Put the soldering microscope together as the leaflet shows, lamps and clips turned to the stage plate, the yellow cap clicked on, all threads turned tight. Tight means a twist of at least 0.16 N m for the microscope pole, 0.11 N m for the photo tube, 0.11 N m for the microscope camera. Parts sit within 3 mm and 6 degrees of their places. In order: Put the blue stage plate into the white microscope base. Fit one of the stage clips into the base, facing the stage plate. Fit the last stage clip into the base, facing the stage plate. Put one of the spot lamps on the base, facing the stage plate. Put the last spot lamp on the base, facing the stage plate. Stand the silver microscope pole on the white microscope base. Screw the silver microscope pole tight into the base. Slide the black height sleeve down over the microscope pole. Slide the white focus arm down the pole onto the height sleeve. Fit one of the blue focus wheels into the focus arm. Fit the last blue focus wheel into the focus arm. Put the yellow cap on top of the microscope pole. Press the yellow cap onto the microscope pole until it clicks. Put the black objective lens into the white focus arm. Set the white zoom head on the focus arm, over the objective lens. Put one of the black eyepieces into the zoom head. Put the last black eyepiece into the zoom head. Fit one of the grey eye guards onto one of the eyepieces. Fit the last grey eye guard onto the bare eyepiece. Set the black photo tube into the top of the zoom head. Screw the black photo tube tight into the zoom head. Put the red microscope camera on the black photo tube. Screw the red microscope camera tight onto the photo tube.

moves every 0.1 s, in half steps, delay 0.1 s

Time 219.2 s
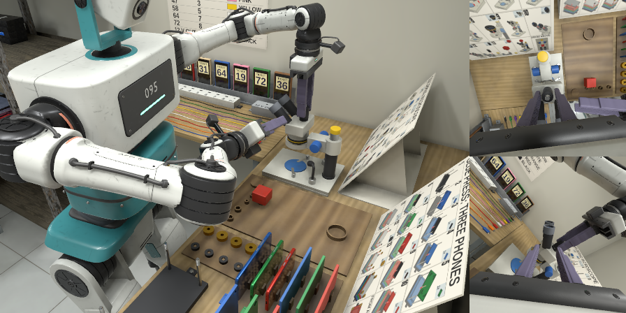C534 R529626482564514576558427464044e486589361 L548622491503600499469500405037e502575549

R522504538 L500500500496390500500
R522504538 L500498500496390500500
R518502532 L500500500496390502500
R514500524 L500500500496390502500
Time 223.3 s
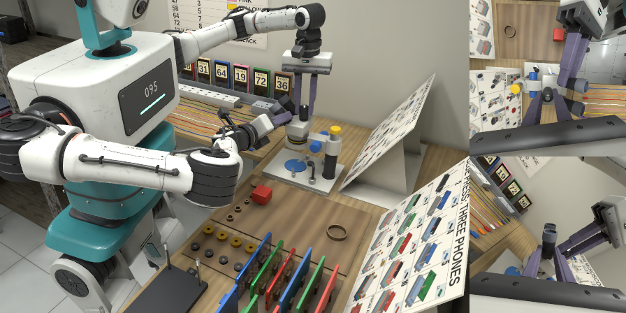C534 R535627492564514575558427463030e487590371 L548622491503600499415503552027e502573550

L500500500504610500500
L500500500504610498500
L500500500504610498500e500494498
L500500500504610500500
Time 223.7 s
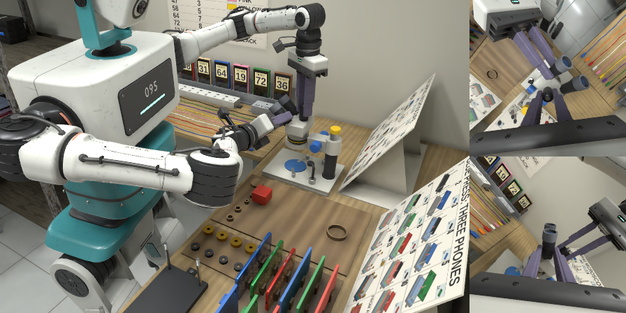C534 R535627492564514575558427463030e487590371 L548622491503600499480502598027e502573550

L500500500504610500500
L500500500504610498500
L500500500504610498500
L500500500504610500500
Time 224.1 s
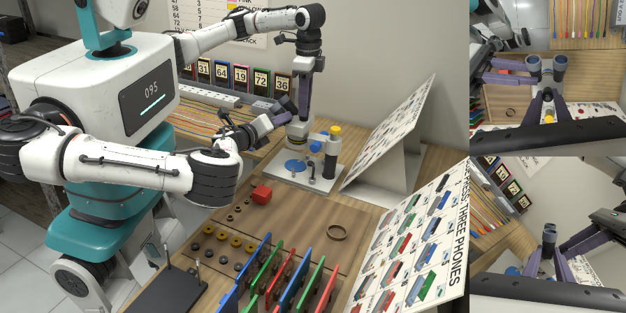C534 R535627492564514575558427463030e487590371 L548622491503600499559499581027e502573550

R500500500500500500500 L500500500504610500500
L500500500504608498500e498498502
L500500500504608498500
L500500500504610500500
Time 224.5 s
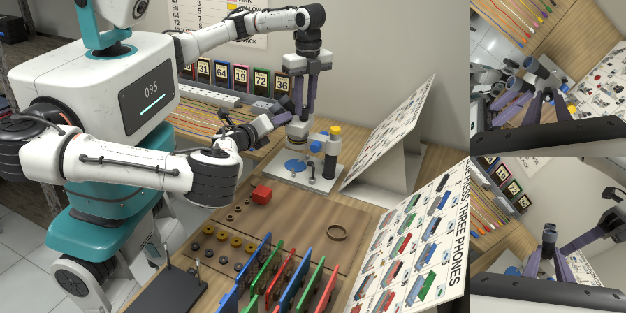C534 R535627492564513575558427463030e487590371 L548622491503600499599497513027e502573549

L500500500504610500500
L500500500502610498500
L500500500504610500500e498494500
L500500500504610500500
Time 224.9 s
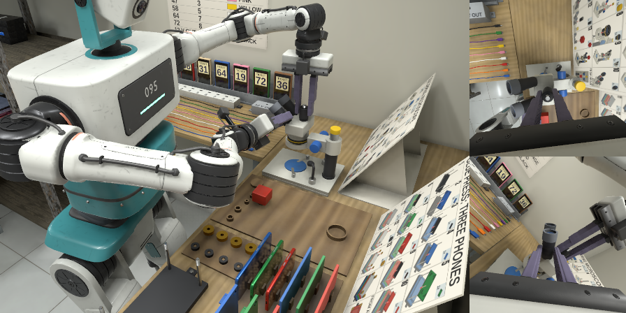C534 R535627492564514575558427463030e487590371 L548622491503600500577497436027e502574549

L500500500502610500500
L500500500504610500500
L500500500504610500500
L500500500504610500500
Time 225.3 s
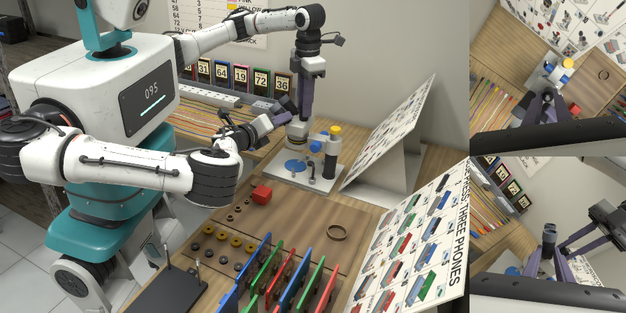C534 R535627492564514575558427463030e487590371 L548622491503600500505499400027e502574549

L500500500504610500500
L500500500504610500500e498496502
L500500500502584500500
L500500500502540500500
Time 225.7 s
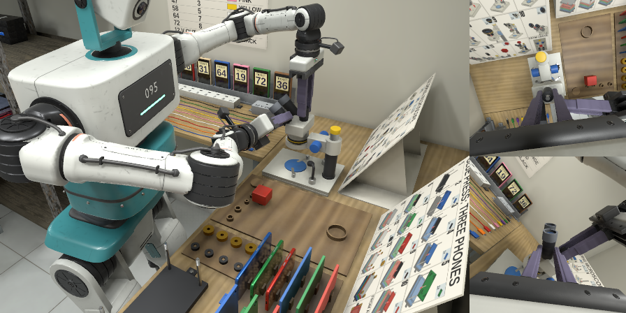C534 R535627492564514575558427463030e487590371 L548622491503600499436502424027e502574550

L500500500500512500500
L500500500500502500500
hold
L500500500500498500510
hold
L500500500500500500500
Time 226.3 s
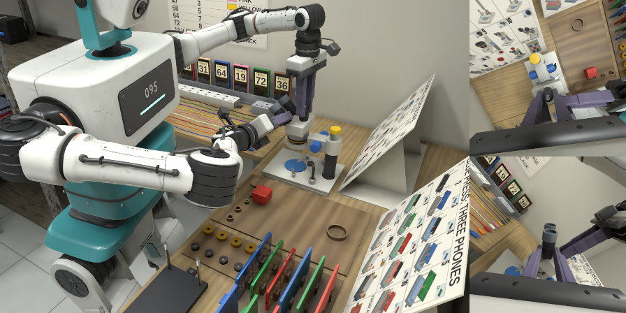C534 R535627492564514575558427463030e487590371 L548622491504600499432502427027e502574550

hold
hold
hold
L500500500500476500500
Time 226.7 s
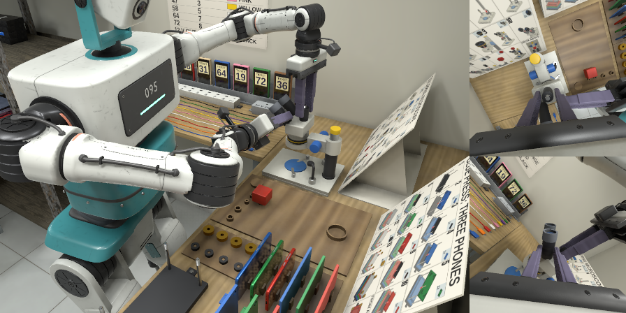C534 R535627492564514575558427463030e487590371 L548622491504600499432502427037e502574550

L500500500498432500500
L500500500496402502500
L500500500496392502500
L500500500496390500500
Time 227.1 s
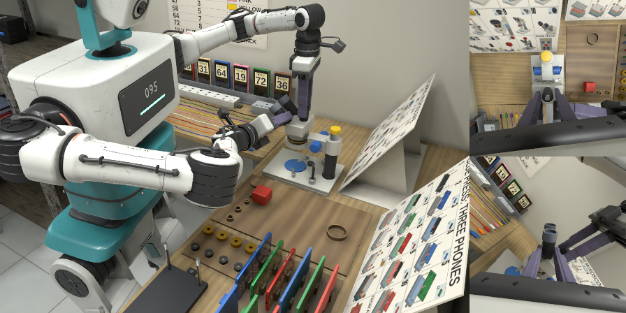C534 R535627492564514575558427463030e487590371 L548622491503600499478500402037e502574549

L500500500498390500500e498496502
L500500502496390502500
L500500500496390502500
L500502500498390500500
